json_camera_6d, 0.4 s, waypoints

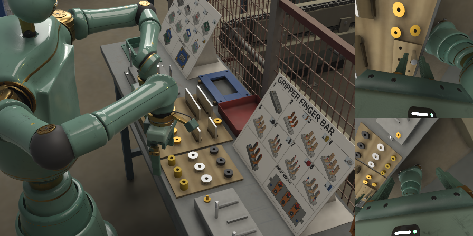R -36 100 1220, 2 80 61, -26 59 -77, 110. L -92 -18 1604, 3 80 60, -94 22 -25, 30. Base. Camera 1041, -2 -79 -61
{"right": {"position": [-0.036, 0.100, 1.220], "rotation": [0.966, 0.142, -0.216, -0.258, 0.589, -0.766], "gripper": 0.110}, "left": {"position": [-0.092, -0.018, 1.604], "rotation": [0.331, 0.562, -0.758, -0.943, 0.224, -0.246], "gripper": 0.030}, "base": [0.000, 0.000, 0.000]}

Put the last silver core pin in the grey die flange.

{"right": {"position": [-0.036, 0.100, 1.220], "rotation": [0.966, 0.142, -0.216, -0.258, 0.589, -0.766], "gripper": 0.110}, "left": {"position": [-0.092, -0.017, 1.604], "rotation": [0.331, 0.563, -0.757, -0.943, 0.223, -0.247], "gripper": 0.000}, "base": [0.000, 0.000, 0.000]}
